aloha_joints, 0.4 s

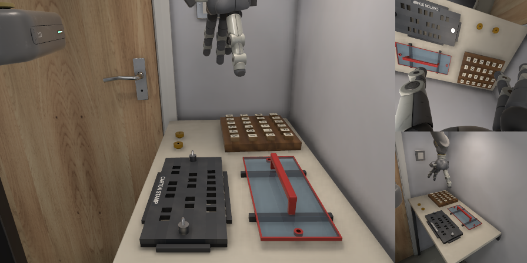R joints -14 27 0 114 -12 45 -88, 533 114 253, 0 0 -100, 0 100 0, 152, tips 0 -93 176, 30 124 157, 0 90 178, -30 124 157. Torso joints 947. Camera 347 -590 354, 13 92 -36, 99 -16 -4
[-0.237, 0.464, 0.000, 1.998, -0.206, 0.791, -1.540, 1.00, 0.000, -0.093, 0.176, 0.030, 0.124, 0.157, 0.000, 0.090, 0.178, -0.030, 0.124, 0.157, 0.947]

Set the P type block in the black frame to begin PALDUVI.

[-0.198, 0.539, 0.076, 1.903, -0.273, 0.817, -1.774, 0.87, 0.000, -0.078, 0.176, 0.030, 0.124, 0.157, 0.000, 0.075, 0.178, -0.030, 0.124, 0.157, 0.947]
